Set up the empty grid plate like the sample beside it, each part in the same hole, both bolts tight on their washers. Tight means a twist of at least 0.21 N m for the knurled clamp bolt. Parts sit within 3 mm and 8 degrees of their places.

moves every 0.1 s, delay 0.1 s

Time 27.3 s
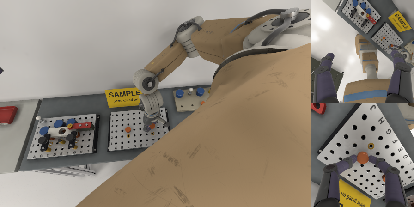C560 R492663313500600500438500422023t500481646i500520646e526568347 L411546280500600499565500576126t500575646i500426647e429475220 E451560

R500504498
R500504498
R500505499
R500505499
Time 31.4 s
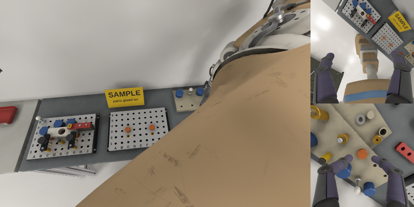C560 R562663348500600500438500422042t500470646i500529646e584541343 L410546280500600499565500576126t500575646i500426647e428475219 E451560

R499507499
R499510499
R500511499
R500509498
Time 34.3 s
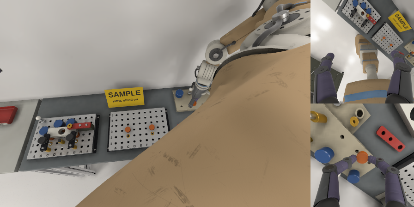C560 R542658342500600500438500422023t500480645i500519646e578545347 L410546280500600499565500576126t500575646i500426647e428475220 E451560

R439496478e445523515
R438496477
R439496478
R437496478
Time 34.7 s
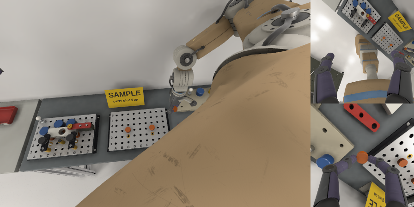C560 R517657332500600500438500422023t500480645i500519646e556555353 L410546280500600499565500576126t500575646i500426647e428475219 E451560

R437496478
R440497478
R442499478
R452504482e450507484
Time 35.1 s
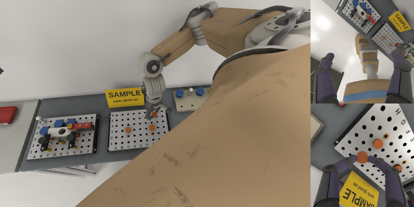C560 R492656324500600500438500422023t500480645i500519646e530562351 L411546280500600499565500576126t500575646i500426647e428475219 E451560

R465510486
R482512492
R493510496
R499506499
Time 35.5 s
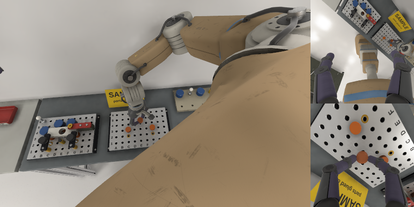C560 R477660319501600500438500422023t500480645i500519646e516565345 L411546280500600499565500576126t500575646i500426647e429475220 E451560

hold
hold
hold
hold
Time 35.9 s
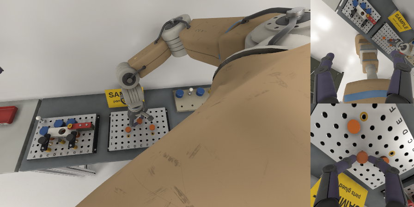C560 R476662318500600500438500422023t500480645i500519646e515566344 L411546280500600499565500576126t500575646i500426647e429475220 E451560

R501500498
R501502499
R500503499
R500504499
R500504498
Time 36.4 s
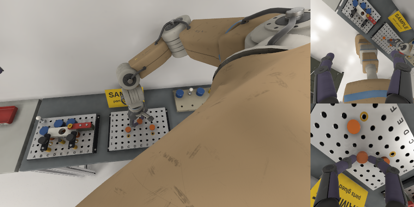C560 R476663319500600500438500422023t500480645i500519646e515566344 L411546280500600499565500576126t500575646i500426647e429475220 E451560

R500504498
R500504499
R501505499
R501505498
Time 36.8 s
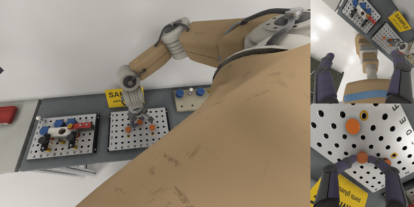C560 R476665319500600500438500422023t500480645i500519646e515568343 L411546280500600499565500576126t500575646i500426647e429475220 E451560

R500504498
R500503499
R500501499
hold
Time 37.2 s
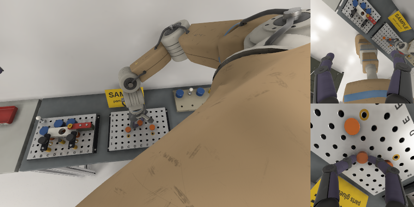C560 R477668318500600500438500422023t500480645i500519646e515569343 L411546280500600499565500576126t500575646i500426647e429475220 E451560

hold
Rt500506498i500492498
Rt500501500i500499500
Rt500498500i500502500
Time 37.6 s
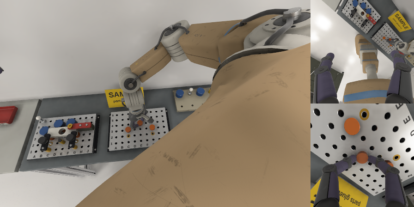C560 R476668319500600500438500422023t500480645i500520646e515569343 L411546280500600499565500576126t500575646i500426647e429475220 E451560

Rt500496500i500503500
Rt500492500i500508500
Rt500484500i500516500
Ri500517500
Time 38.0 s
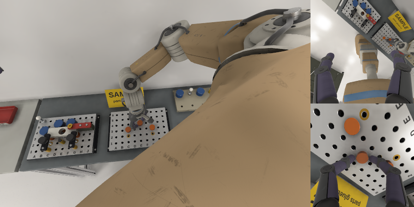C560 R476668319500600500438500422034t500474646i500524646e515569343 L411546280500600499565500576126t500575646i500426647e429475220 E451560

Rt500491500i500515500
Ri500511500
hold
R500496498i500500501
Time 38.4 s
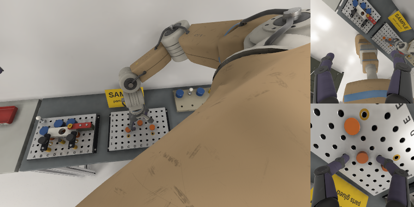C560 R476668319500600500438500422063t500462646i500541646e515569343 L411546280500600499565500576126t500575646i500426647e429475220 E451560

R500489498i500496500
R504483502i500494500
R513478509501500501500
R526479518502500501500
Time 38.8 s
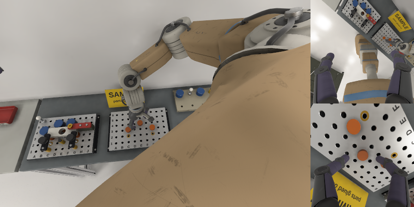C560 R478663319500600500438500422060t500462646i500539646e516567344 L411546280500600499565500576126t500575646i500426647e429475220 E451560

R536484528502500502500
R544489534502500502500
R548492537502500503500e557480515
R548494536502500503500
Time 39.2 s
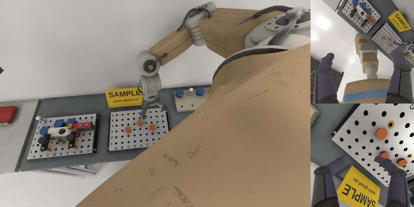C560 R492658331497600503438500422058t500462646i500537646e532561351 L411546280500600499565500576126t500575646i500426647e429475220 E451560

R546494535502500503500
R548494536502500503500
R548494536503500503500
R546496536503500503500
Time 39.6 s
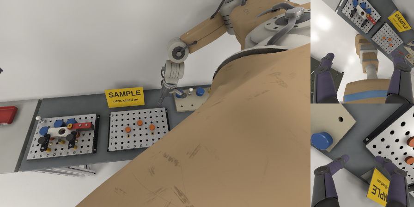C560 R511656347492600506438500422058t500462646i500537646e556553354 L410546280500600499565500576126t500575646i500426647e428475219 E451560

R544498534502500502500
R538502530502500502500
R529508521502500502500
R518511512502500502500
